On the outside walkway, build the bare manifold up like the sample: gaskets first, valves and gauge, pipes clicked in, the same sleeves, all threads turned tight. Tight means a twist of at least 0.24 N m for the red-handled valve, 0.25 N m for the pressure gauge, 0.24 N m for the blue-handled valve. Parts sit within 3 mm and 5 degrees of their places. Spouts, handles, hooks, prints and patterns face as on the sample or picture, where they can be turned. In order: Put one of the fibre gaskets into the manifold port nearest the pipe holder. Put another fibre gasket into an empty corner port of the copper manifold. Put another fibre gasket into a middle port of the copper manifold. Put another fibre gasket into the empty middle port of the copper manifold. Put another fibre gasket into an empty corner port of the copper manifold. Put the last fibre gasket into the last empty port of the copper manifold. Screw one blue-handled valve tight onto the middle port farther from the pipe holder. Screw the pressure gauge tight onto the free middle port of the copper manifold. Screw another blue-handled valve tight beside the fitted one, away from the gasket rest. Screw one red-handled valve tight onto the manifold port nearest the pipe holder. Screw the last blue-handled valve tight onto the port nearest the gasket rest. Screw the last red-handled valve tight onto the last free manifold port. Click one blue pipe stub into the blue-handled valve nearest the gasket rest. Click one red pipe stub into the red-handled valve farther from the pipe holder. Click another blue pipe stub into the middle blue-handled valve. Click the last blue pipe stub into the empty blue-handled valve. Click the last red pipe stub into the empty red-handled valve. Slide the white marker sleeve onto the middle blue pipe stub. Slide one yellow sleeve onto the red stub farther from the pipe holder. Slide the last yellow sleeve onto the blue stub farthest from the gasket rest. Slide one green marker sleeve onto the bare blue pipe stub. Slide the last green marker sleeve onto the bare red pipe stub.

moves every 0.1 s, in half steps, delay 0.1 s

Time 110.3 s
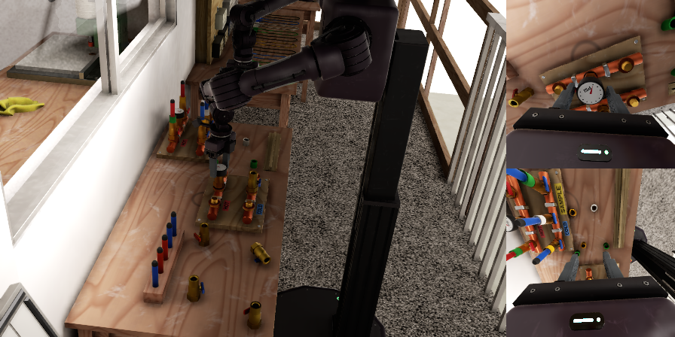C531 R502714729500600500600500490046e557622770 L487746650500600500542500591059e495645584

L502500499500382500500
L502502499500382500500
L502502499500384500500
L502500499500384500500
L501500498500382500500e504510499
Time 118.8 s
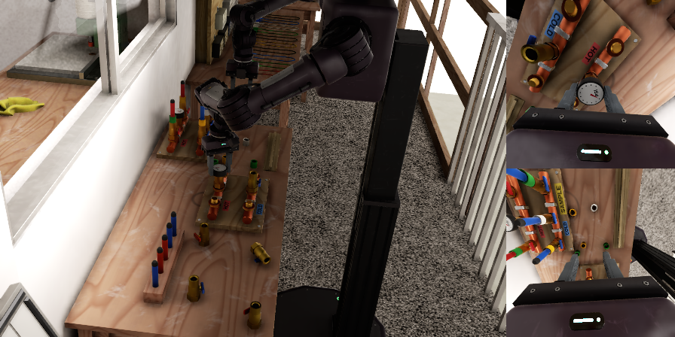C531 R502714729500600500600500490046e557622770 L487746650500600500406500467048e501656581

L502500499500616500500
L502500499500616500500
L502500499500618500500
L504500499500618500500e483464516
L504500499500616500500
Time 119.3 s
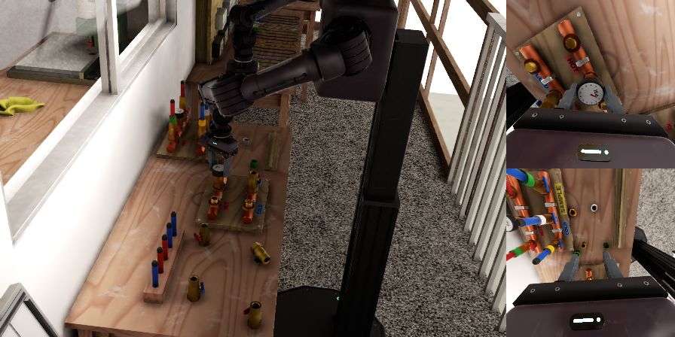C531 R502714729500600500600500490046e557622770 L487746650500600500428500569048e496647583

L504500499500616500500
L504500499500618500500
L504500499500618500500e487460524
L505500497500616500500
L505500497500616500500
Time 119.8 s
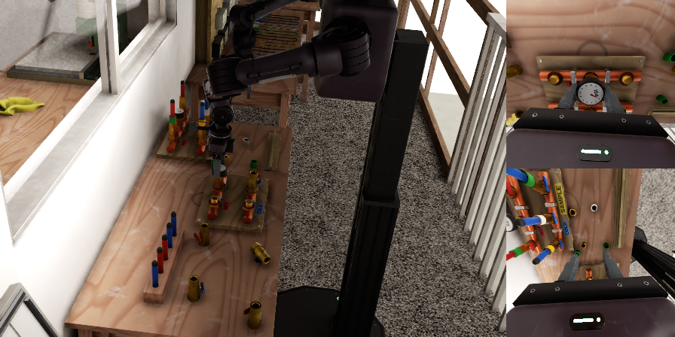C531 R502714729500600500600500490046e557622770 L487746650500600500529500596048e493637588

L503500497500616500500
L503500497500616500500e497478518
L503500497500616500500e500496508
L503500497500618500500e500504500
L503500497500618500500e499500502
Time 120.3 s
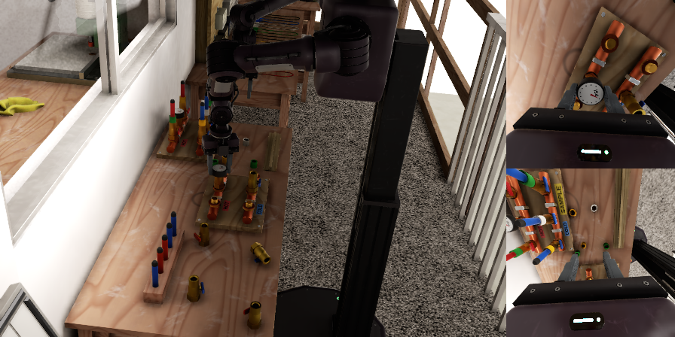C531 R502714729500600500600500490046e557622770 L487746650500600500598500518048e491630593

L503500497500616500500e499496502
L503500497500616500500e500498506
L503500497500616500500
L501500496500616500500
L501500496499610502511
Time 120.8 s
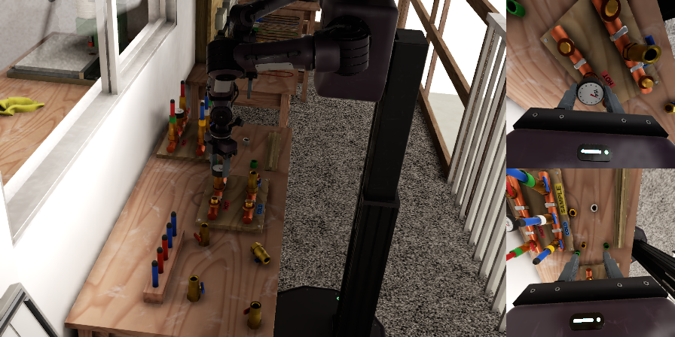C531 R502714729500600500600500490046e557622770 L487747650500600501561500420048e491628594

L501500498499568502500
L501500498500524500500
hold
hold
hold
